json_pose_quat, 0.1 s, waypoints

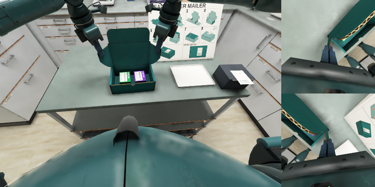R 565 -126 1042, 9 15 -99, 87 -50 0, 2. L 560 127 1043, 9 -14 -99, -86 -52 -1, 2. Base. Head -5 52. Camera 104 -7 1319, 61 -5 -79, -9 -100 0
{"right": {"position": [0.565, -0.126, 1.042], "rotation": [0.041, -0.863, -0.499, -0.075], "gripper": 0.002}, "left": {"position": [0.560, 0.127, 1.043], "rotation": [0.039, 0.867, -0.490, 0.077], "gripper": 0.002}, "base": [0.000, 0.000, 0.000], "head": [-0.089, 0.907]}

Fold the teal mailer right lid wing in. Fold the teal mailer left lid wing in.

{"right": {"position": [0.561, -0.122, 1.042], "rotation": [0.039, -0.894, -0.441, -0.074], "gripper": 0.003}, "left": {"position": [0.556, 0.124, 1.043], "rotation": [0.035, 0.898, -0.431, 0.079], "gripper": 0.004}, "head": [-0.074, 0.901]}
